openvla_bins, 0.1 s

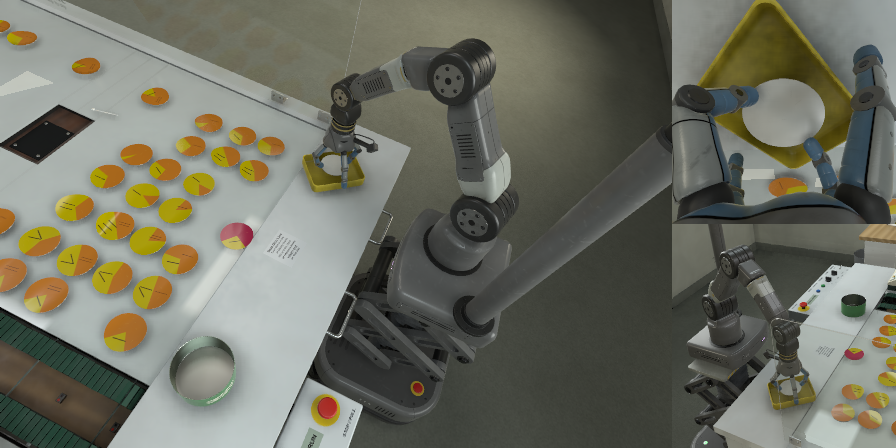R -4 -164 1052, -15 56 81, -94 18 -30, 62, tips 0 -38 118, 78 0 121, 0 38 118, -76 0 122. Camera 803, 17 -56 -81

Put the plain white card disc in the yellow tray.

127 131 132 128 128 128 95 128 128 128 128 128 128 128 128 128 128 128 128
